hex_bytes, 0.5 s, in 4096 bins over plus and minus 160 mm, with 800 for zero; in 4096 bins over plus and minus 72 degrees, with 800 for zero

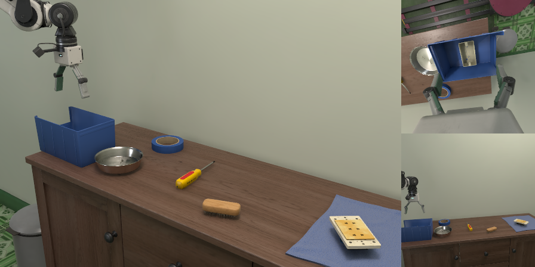R -415 369 1332, 0 100 0, -79 0 61, 120. Base. Camera 576, 0 35 94, 100 -1 0

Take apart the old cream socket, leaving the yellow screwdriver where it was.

8028027498008008000CE800800800
